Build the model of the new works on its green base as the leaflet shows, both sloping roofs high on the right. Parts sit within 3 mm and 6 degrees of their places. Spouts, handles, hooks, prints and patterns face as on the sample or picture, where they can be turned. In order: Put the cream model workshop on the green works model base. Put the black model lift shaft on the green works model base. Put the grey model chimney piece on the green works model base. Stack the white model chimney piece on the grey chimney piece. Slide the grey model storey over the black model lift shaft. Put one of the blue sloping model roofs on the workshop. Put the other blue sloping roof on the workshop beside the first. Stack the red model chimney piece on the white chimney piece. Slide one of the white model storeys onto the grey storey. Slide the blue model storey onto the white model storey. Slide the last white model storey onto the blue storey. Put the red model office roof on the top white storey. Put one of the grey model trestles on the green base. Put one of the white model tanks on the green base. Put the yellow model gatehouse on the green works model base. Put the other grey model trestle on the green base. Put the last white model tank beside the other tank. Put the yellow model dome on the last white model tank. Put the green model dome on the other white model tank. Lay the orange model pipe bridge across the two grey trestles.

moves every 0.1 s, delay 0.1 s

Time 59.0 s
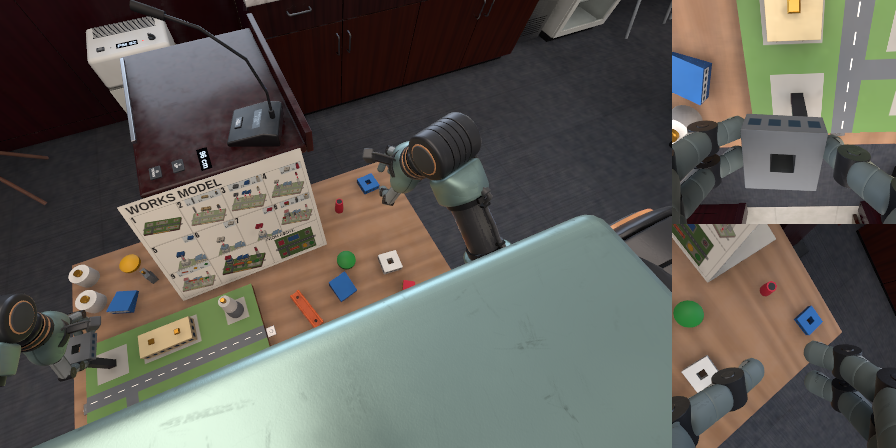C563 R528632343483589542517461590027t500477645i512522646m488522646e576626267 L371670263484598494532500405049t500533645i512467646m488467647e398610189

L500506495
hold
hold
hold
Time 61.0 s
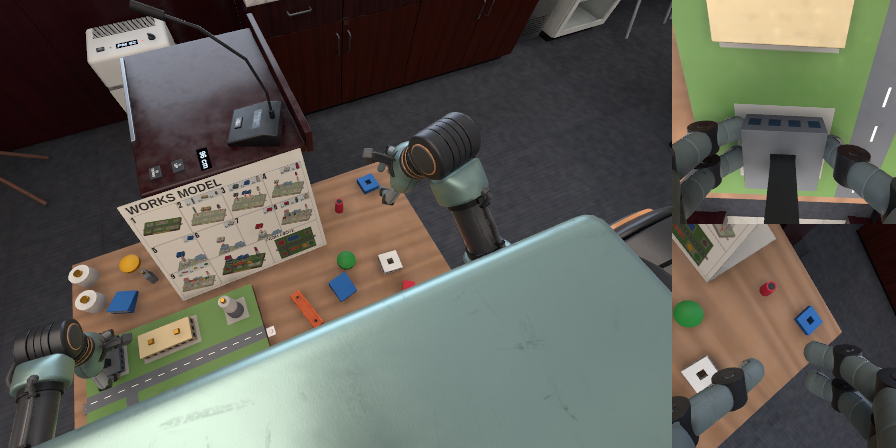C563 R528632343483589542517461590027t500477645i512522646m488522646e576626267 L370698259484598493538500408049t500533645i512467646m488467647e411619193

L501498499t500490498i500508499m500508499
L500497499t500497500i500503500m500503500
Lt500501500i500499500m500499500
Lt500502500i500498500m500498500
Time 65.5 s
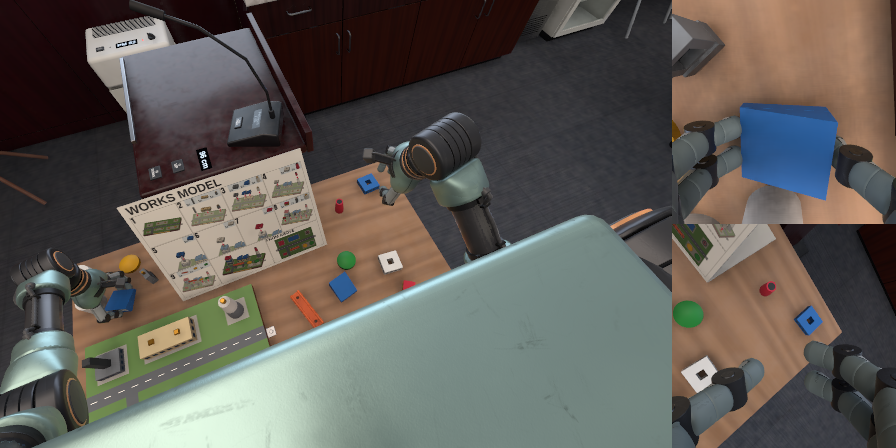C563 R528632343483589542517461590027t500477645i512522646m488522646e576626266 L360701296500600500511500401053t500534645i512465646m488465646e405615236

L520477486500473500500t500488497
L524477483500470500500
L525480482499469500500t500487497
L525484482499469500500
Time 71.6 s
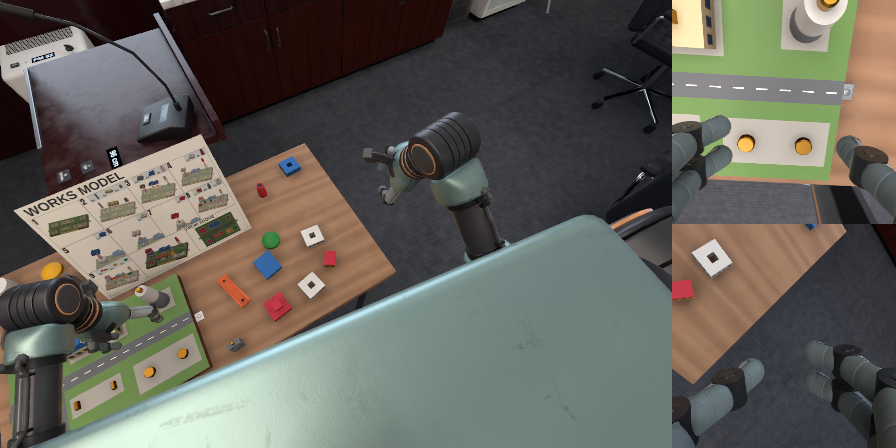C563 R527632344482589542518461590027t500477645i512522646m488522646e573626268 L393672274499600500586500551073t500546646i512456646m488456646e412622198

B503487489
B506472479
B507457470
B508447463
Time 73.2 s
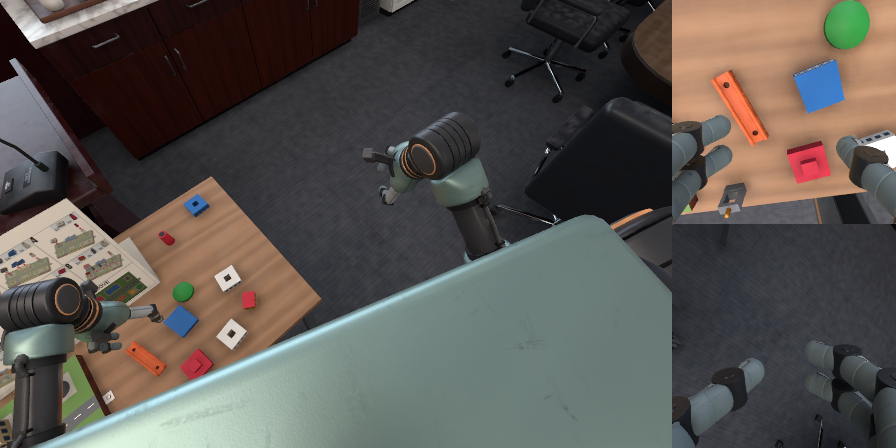C563 R528632343483589542517461590027t500477645i512522646m488522646e577626267 L394672274500600500586500551073t500546646i512456646m488456646e415622197

hold
hold
hold
L502506503501496500500t500499500i500501500m500501500
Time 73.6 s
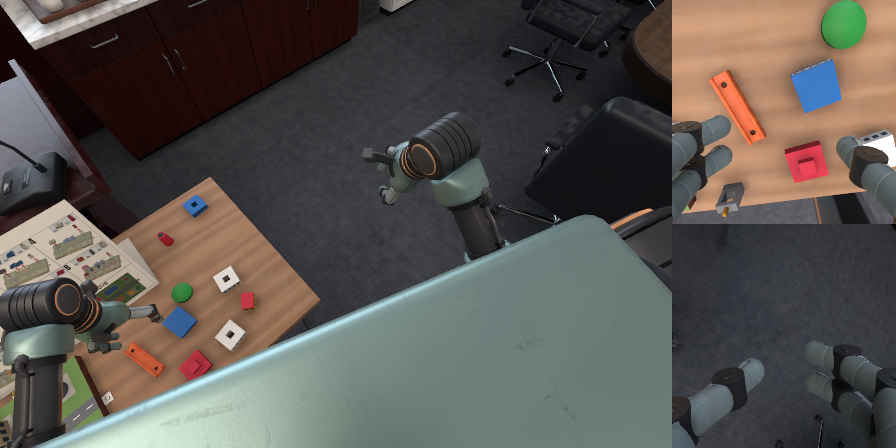C563 R528632343483589542517461590027t500477645i512522646m488522646e576626266 L394672273500600500586500551073t500546646i512456646m488456646e415622197

L505513508501492500500t500495500i500504500m500504500
L508522514501487500500t500497500i500502500m500502500
L510529519501482500500t500495500i500504500m500504500
L510533519500480500500t500501500i500501500m500501500
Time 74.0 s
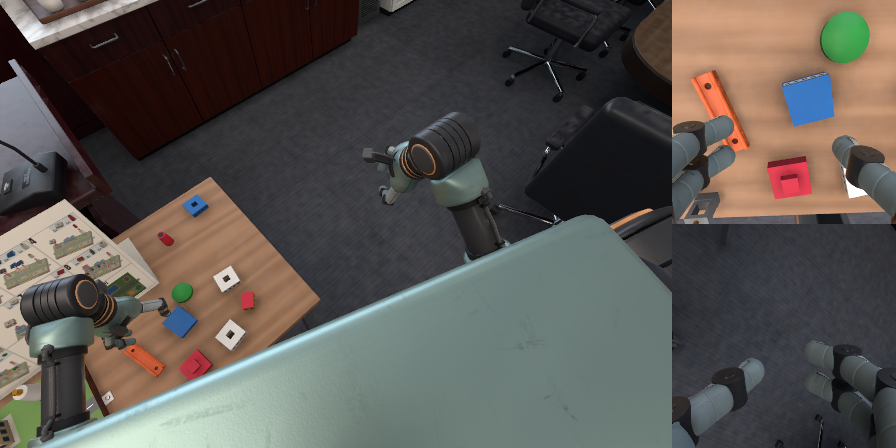C563 R528632343483589542517461590027t500477645i512522646m488522646e576626267 L396678277500600501579499561068t500543646i512458646m488458646e420625201

L509533514499481500500t500501500
L505526508499485500500i500499500m500499500
L502516503500490500500
L501508500
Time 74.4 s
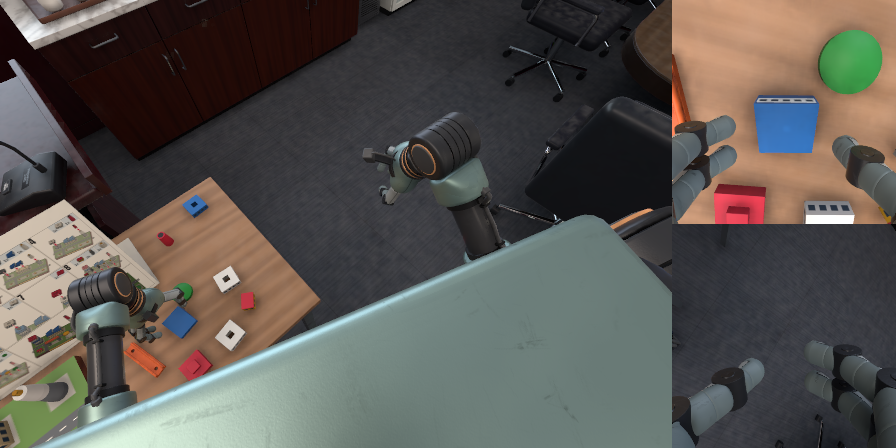C563 R528632343483589542517461590027t500477645i512522646m488522646e576626266 L399693284501600500559500581067t500543646i512459646m488459646e429628210

hold
hold
hold
L500504500
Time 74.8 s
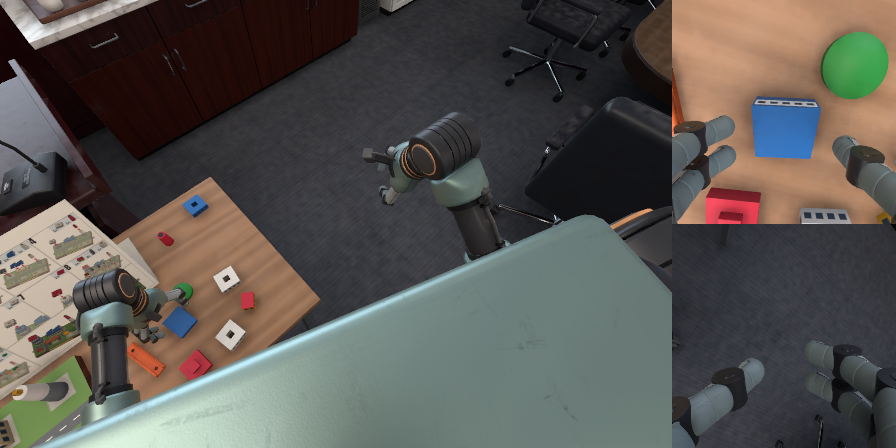C563 R528632343483589542517461590027t500477645i512522646m488522646e576626266 L399694284500600500557500582068t500543646i512458646m488458646e429628211

L500511500t500496500i500504500m500504500
L500517499500499501500t500488500i500512500m500512500
L500519499t500493500i500505500m500505500
L501515499t500498500
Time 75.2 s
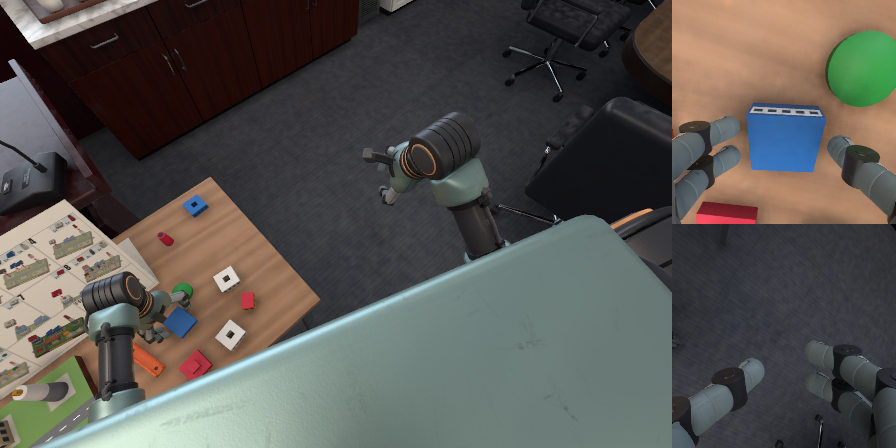C563 R528632343483589542517461590027t500477645i512522646m488522646e576626266 L399700284500600500556500583056t500537646i512464647m488464647e430628212

L501511500t500499500i500501500m500501500
L500505500t500490498i500508499m500508499
Lt500480495i500516497m500516497
L500499499t500474492i500520495m500520495
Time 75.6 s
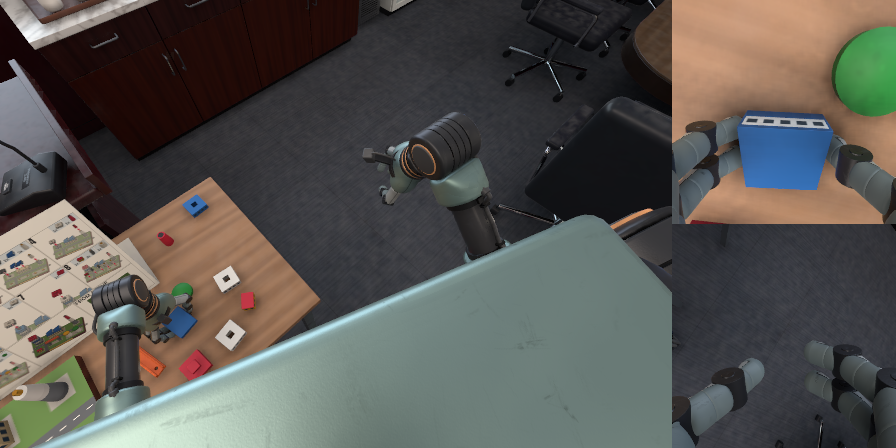C563 R528632343483589542517461590027t500477645i512522646m488522646e576626266 L399704284500600500556500583052t500534646i512466647m488466647e431628213

Lt500478493i500517496m500518496
Lt500479495m500517497
Lt500482495i500515497m500515497
L500498499500501500500t500484497i500513498m500513498
L500492500500502499500t500485497
L498484500500505499500i500512498m500512498
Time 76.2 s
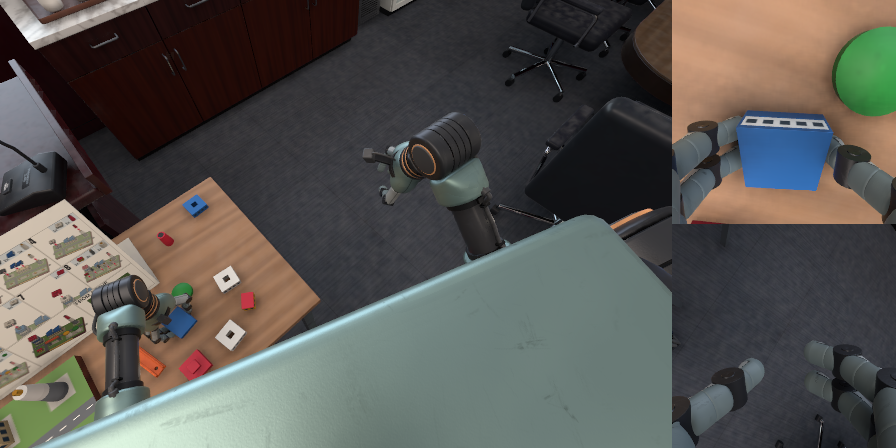C563 R528632343483589542517461590027t500477645i512522646m488522646e576626266 L399704284500600500557500582048t500533645i512467646m488467646e431628213

L488475500499513498500t500485497
L476467499498522496500t500486497i500511498m500511498
L463462496498528495500
L454461490497531495500i500510498
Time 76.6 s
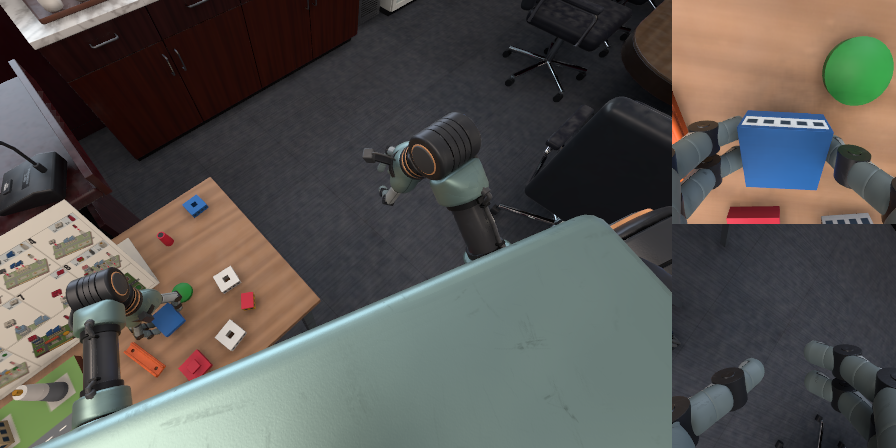C563 R527632343483589542517461590027t500477645i512522646m488522646e576626266 L394694284503600498572499570049t500533645i512467646m488467646e423627213

L450463484497532496500m500510498
L449466478497532496500t500487497
L449470472497531497500
L450474469498530498500
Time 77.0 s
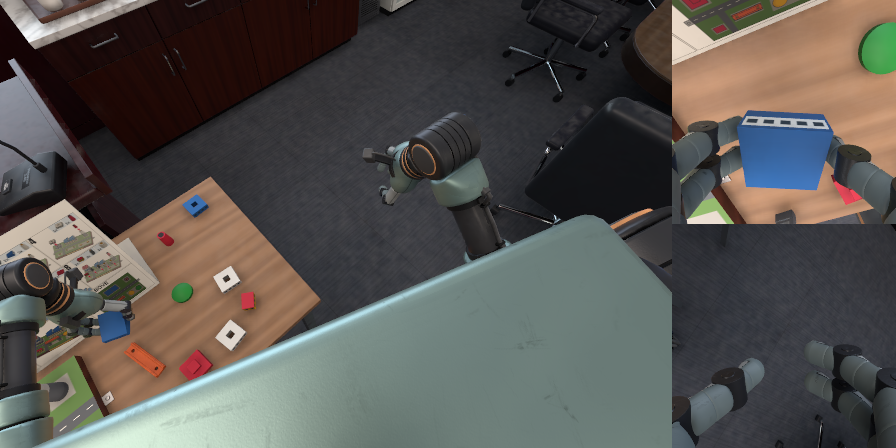C563 R528632343483589542517461590027t500477645i512522646m488522646e576626266 L372678278507599491596496528049t500533645i512467646m488467646e403618211

L451478465498529498500
L452482462499529499500
L454487458500528500500
L455491454500526500500
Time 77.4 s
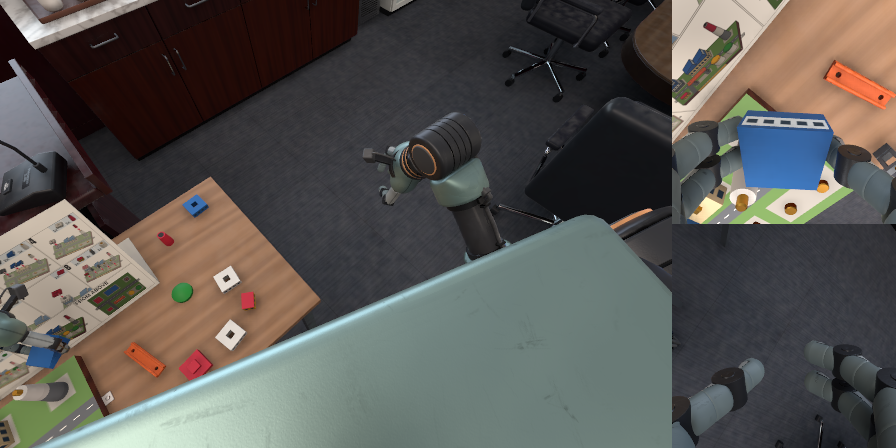C563 R528632343483589542517461590027t500477645i512522646m488522646e577626266 L350668263505599486598493484049t500533645i512467646m488467646e387604202

L457496450501525500500
L460502448503524500500
L465511449505522500500
L470520451506519500500
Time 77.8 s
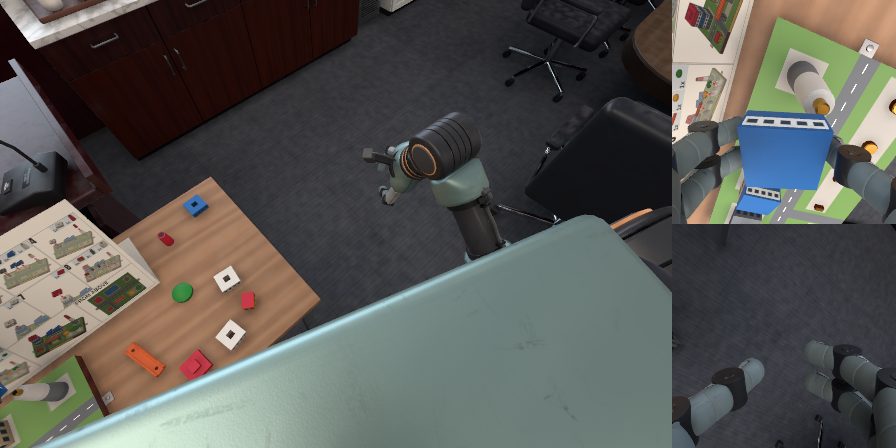C563 R528632343483589542517461590027t500477645i512522646m488522646e577626267 L330667242500599487585493448049t500533645i512467646m488467646e378587189

L477529457506515499500
L485534468506512499500
L493530482505508500500
L498522492503504500500
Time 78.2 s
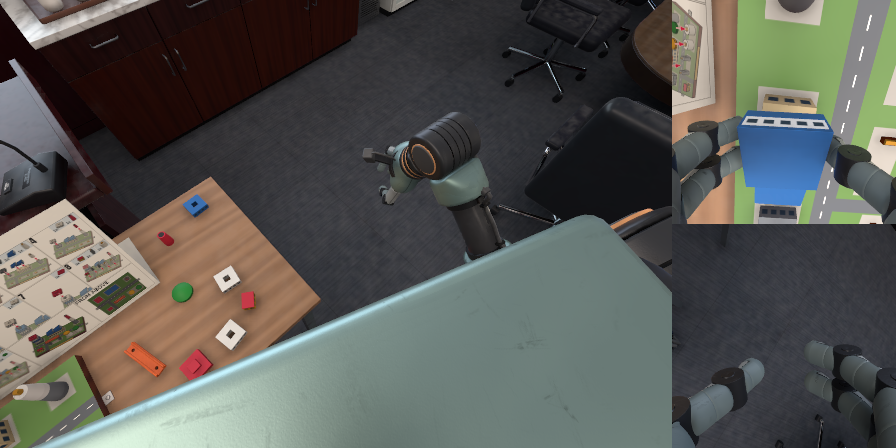C563 R528632343483589542517461590027t500477645i512522646m488522646e576626267 L320678225500600496572497430049t500533645i512467646m488467646e379586186

L501511497
hold
hold
hold
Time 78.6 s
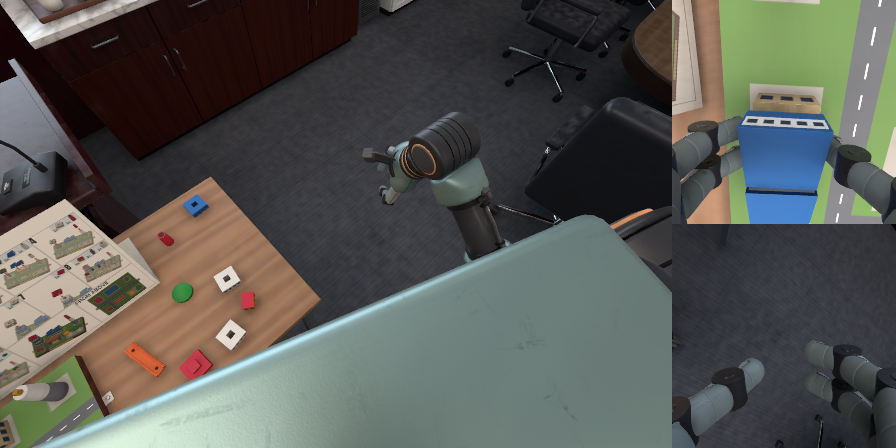C563 R528632343483589542517461590027t500477645i512522646m488522646e577626267 L319686221500600500568500426049t500533645i512467646m488467646e381591188

hold
hold
L502498501
L502498501501500500500
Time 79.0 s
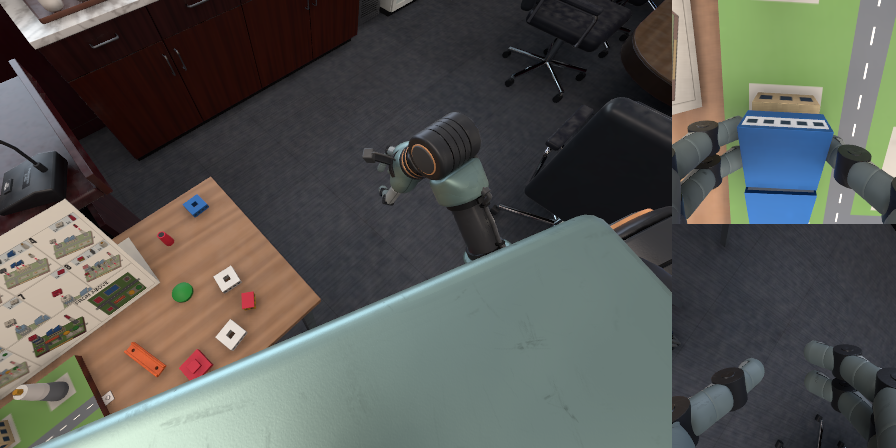C563 R528632343483589542517461590027t500477645i512522646m488522646e577626267 L319686222500600500568500426049t500533645i512467646m488467646e381591188

L502498500
hold
hold
L502502498
L502506498
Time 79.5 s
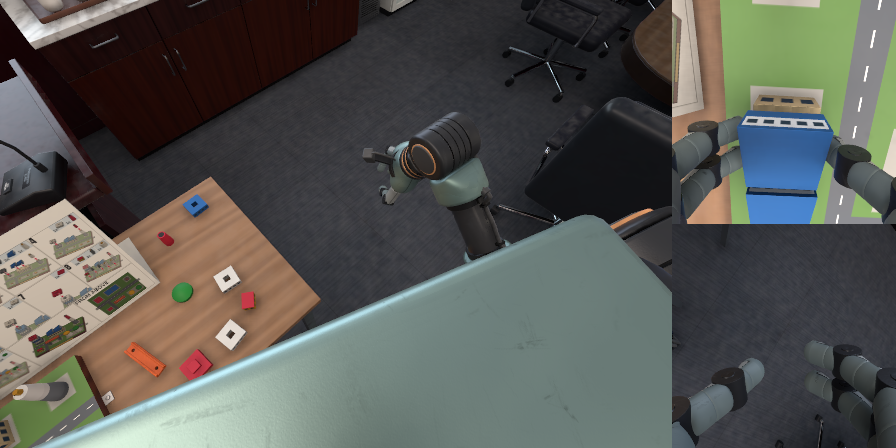C563 R528632343483589542517461590027t500477645i512522646m488522646e576626267 L319686222500600501568500426049t500533645i512467646m488467646e381590188

L501507499500499501500
L501506499
L502504499
hold
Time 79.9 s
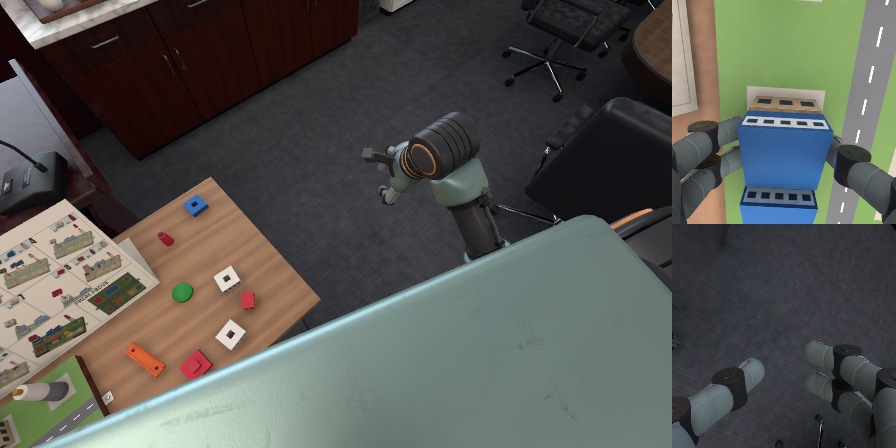C563 R528632343483589542517461590027t500477645i512522646m488522646e576626267 L319689221499600501568501427049t500533645i512467646m488467646e382593189

hold
L501498499t500490498i500508499m500508499
L501497499t500497500i500503500m500503500
Lt500501500i500499500m500499500
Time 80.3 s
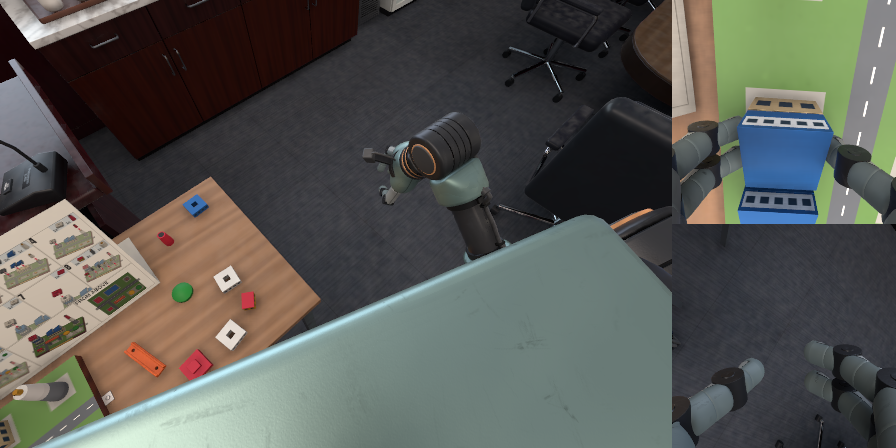C563 R528632343483589542517461590027t500477645i512522646m488522646e577626267 L319690221499600501568501427049t500533645i512467646m488467647e382593189

Lt500502500i500498500m500498500
Lt500503500i500497500m500497500
Lt500504500i500496500m500496500
Lt500507500i500494500m500494500
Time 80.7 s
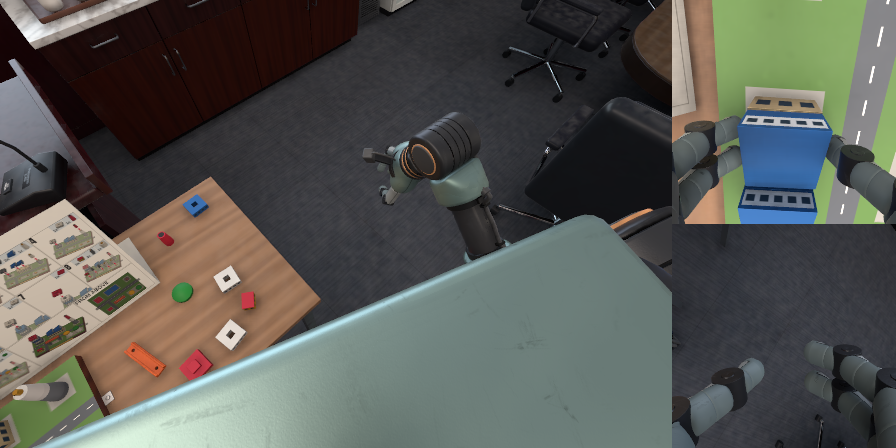C563 R528632343483589542517461590027t500477645i512522646m488522646e576626267 L319689221499600500568501427054t500536646i512464647m488464647e382593189

hold
hold
L501490500t500501500
L501481500500501500500
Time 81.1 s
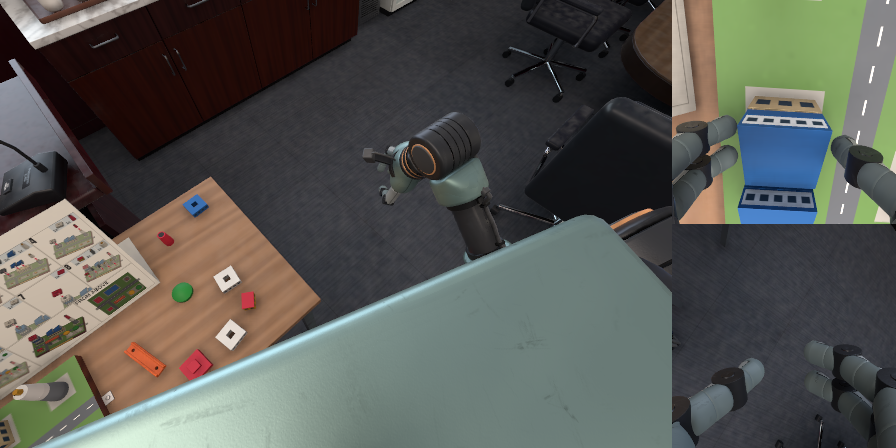C563 R528632343483589542517461590027t500477645i512522646m488522646e576626267 L319689221499600500568501427065t500542646i512460647m488460647e382593189

L503478501500502501500
L506478504499504502500
L513479514497507503500
L522479525496511503500
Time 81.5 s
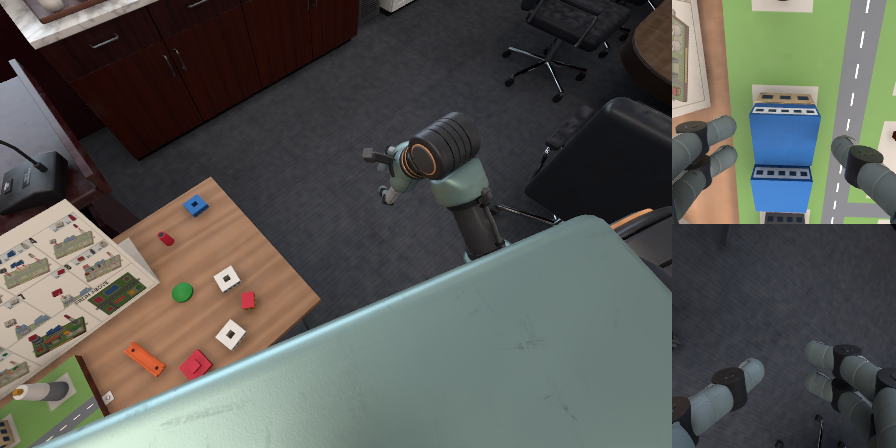C563 R528632343483589542517461590027t500477645i512522646m488522646e576626267 L320680223497600499565501424066t500542646i512459647m488459647e379584183

L532480534495514504500
L538480541495515504500t500496500i500504500m500504500
L540483543497515504500t500488500i500512500m500512500
L540486545497516504500t500488500i500512500
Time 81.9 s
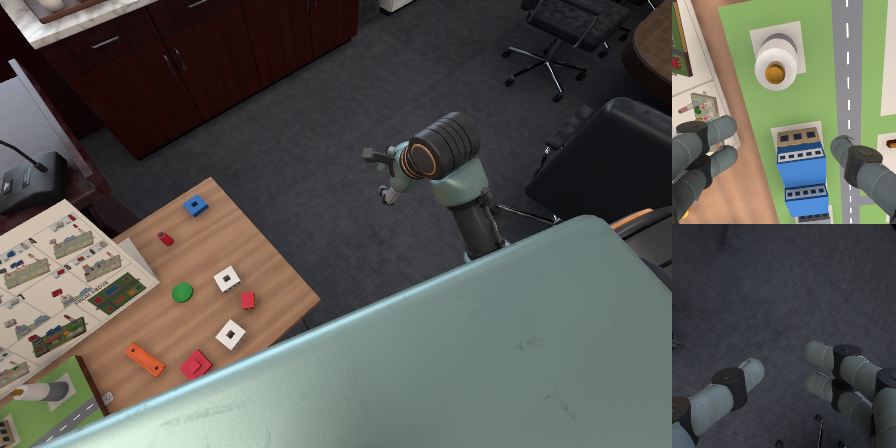C563 R528632343483589542517461590027t500477645i512522646m488522646e576626267 L334672239490599493547499412063t500540646i512461647m488460647e377579181

L540489547497517504500t500499500i500501500m500501500
L538491546498516504500t500492498i500506499m500506499
L539494548498516504500t500496500i500504500m500504500
L538496549498517505500t500492499i500506499m500506499
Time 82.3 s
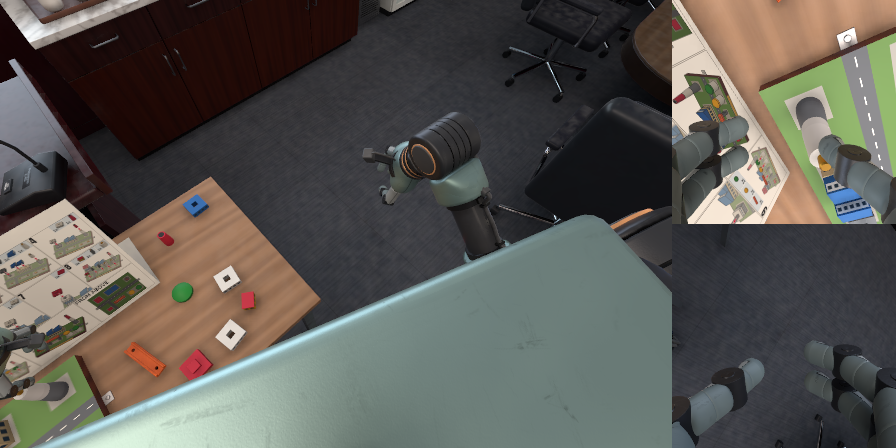C563 R528632343483589542517461590027t500477645i512522646m488522646e576626267 L349668257483598493527498404048t500533645i512468647m488467647e386597187

L537497550498518505500t500486496i500512497m500512497
L536499550499518505500t500497500i500503500m500503500
L533502550500517505500t500504501i500499501m500499501
L531504551500518506500i500495502
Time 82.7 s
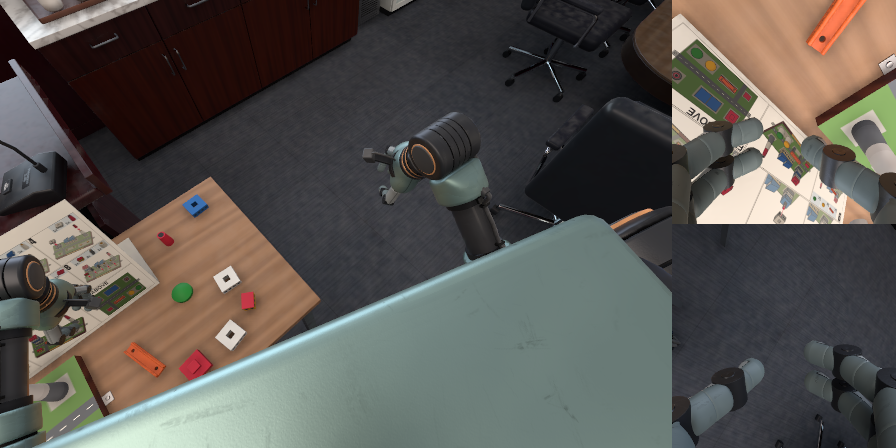C563 R528632343483589542517461590027t500477645i512522646m488522646e576626266 L366667282474596497497496400027t500521644i512477645m488477645e405619206

L528506551500518506500
L525509553501519505500
L521512555502520506500
L516514555503521506500
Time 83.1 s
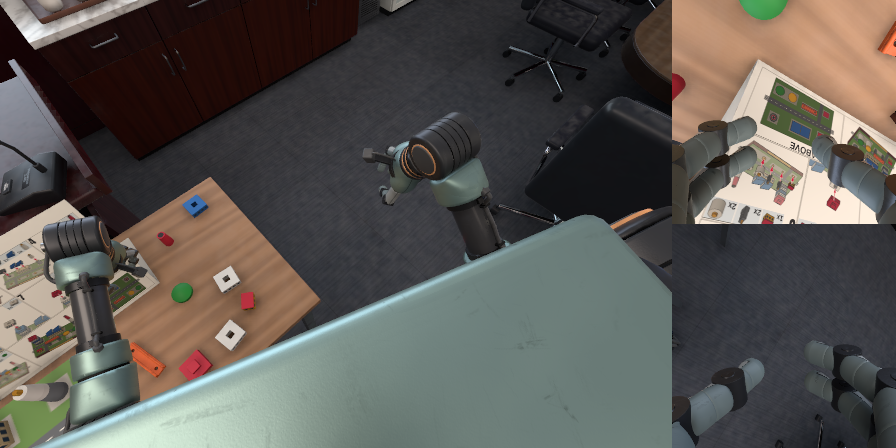C563 R528632343483589542517461590027t500477645i512522646m488522646e576626266 L377670303467594505473495404038t500528645i512473647m488473647e426626227

L510517555504521505500
L504521553505521505500
L496523545506520505500
L491524537507519504500
